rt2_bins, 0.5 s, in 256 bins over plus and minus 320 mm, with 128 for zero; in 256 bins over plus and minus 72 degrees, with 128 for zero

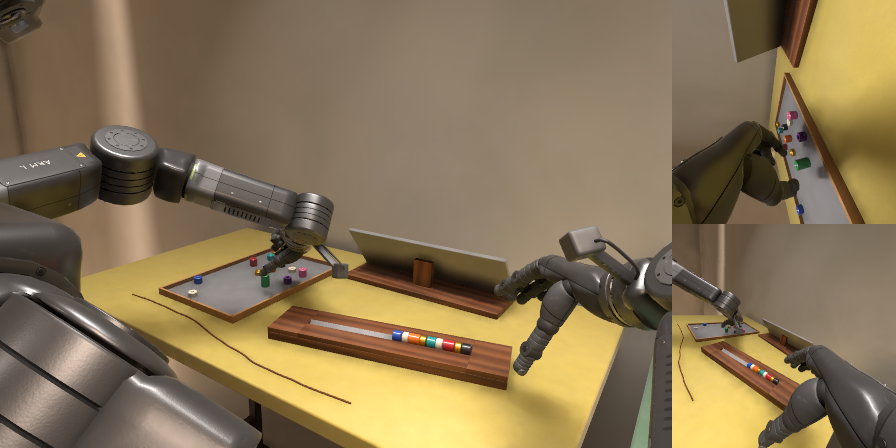R 546 -292 134, 1 58 -81, 81 47 34, 96, tips 15 -12 123, 21 106 124, 4 106 125, -13 107 122, -28 104 102. L 663 229 53, -20 73 -66, -96 -27 0, 23, tips 15 -21 125, 15 -73 126, 6 -44 74, -10 -40 66, -21 -39 59. Base. Camera -7 -450 407, 76 59 -27, 61 -79 0

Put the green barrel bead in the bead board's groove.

0 128 128 128 128 128 128 0 128 128 128 128 128 128 128 128 128 128 128 128 128 128 128 129 132 123 133 129 128 195 128 128 128 128 128 128 128 128 128 128 128 128 128 128 128 128 128 128
